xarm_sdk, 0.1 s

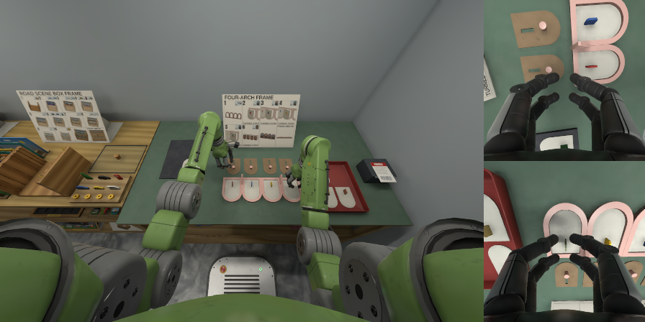R 466 -254 83, 0 0 -100, 0 100 0, 16, tips 18 -16 146, 18 16 147, -18 16 146, -18 -16 146. L 565 73 100, -7 -21 -98, -99 12 5, 15, tips 18 16 147, 18 -16 147, -18 -16 146, -18 16 147. Base. Head 0 54. Camera 107 -1 761, 58 0 -81, 0 -100 0
right.set_servo_cartesian([465.7, -253.8, 82.9, 180.0, -0.1, 179.8])
right.set_gripper_position(106)
right.move_thumb(18.2, -15.8, 146.2)
right.move_index(18.4, 15.9, 146.7)
right.move_middle(-18.4, 16.2, 146.4)
right.move_ring(-18.4, -16.3, 146.2)
left.set_servo_cartesian([564.8, 73.0, 99.6, 177.1, -12.4, -96.2])
left.set_gripper_position(103)
left.move_thumb(18.1, 15.6, 146.7)
left.move_index(18.4, -15.7, 146.6)
left.move_middle(-18.4, -15.8, 146.4)
left.move_ring(-18.4, 15.9, 146.9)
base.move(0.0, 0.0, 0.0)
head.move(0.0, 54.3)

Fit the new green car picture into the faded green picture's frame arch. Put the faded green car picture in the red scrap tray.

right.set_servo_cartesian([465.8, -253.9, 82.8, 180.0, -0.1, 179.8])
right.set_gripper_position(105)
right.move_thumb(18.1, -15.9, 146.2)
right.move_index(18.4, 16.5, 146.3)
right.move_middle(-18.4, 15.9, 146.4)
right.move_ring(-18.4, -15.9, 146.3)
left.set_servo_cartesian([579.0, 113.1, 100.0, 177.5, -9.8, -76.3])
left.set_gripper_position(105)
left.move_thumb(18.1, 15.6, 146.4)
left.move_index(18.4, -15.6, 146.4)
left.move_middle(-18.4, -16.4, 146.6)
left.move_ring(-18.4, 15.9, 146.8)
base.move(-0.1, 0.0, 0.0)
